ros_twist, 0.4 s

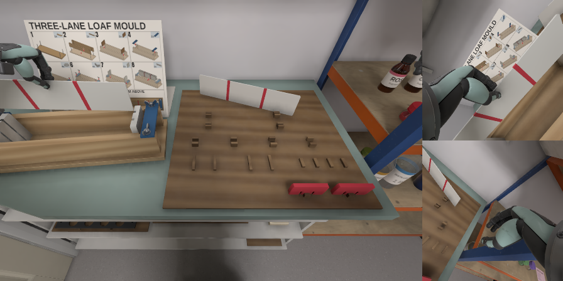R 480 -399 282, 0 0 -100, 99 -17 0, 21, tips 13 22 105, 20 56 105, 6 56 105. L 554 385 217, 15 8 -98, -99 8 -15, 0, tips 13 -34 103, 18 -43 105, 4 -42 105. Base. Head 0 40. Camera 163 0 468, 65 0 -76, 0 -100 0

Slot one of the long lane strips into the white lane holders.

right_twist: {linear: {x: 0.000, y: 0.000, z: 0.000}, angular: {x: 0.00, y: 0.00, z: 0.00}}
right_gripper: {position: 0.021}
right_thumb: {thumb_x: 0.000, thumb_y: 0.000, thumb_z: 0.000}
right_index: {index_x: 0.000, index_y: 0.000, index_z: 0.000}
right_middle: {middle_x: 0.000, middle_y: 0.000, middle_z: 0.000}
left_twist: {linear: {x: 0.001, y: -0.001, z: -0.008}, angular: {x: 0.04, y: -0.03, z: 0.12}}
left_gripper: {position: 0.000}
left_thumb: {thumb_x: 0.000, thumb_y: 0.000, thumb_z: 0.000}
left_index: {index_x: 0.000, index_y: 0.000, index_z: 0.000}
left_middle: {middle_x: 0.000, middle_y: 0.000, middle_z: 0.000}
cmd_vel: {linear: {x: 0.000, y: 0.000}, angular: {z: 0.000}}
head: {pan: 0.00, tilt: 0.00}
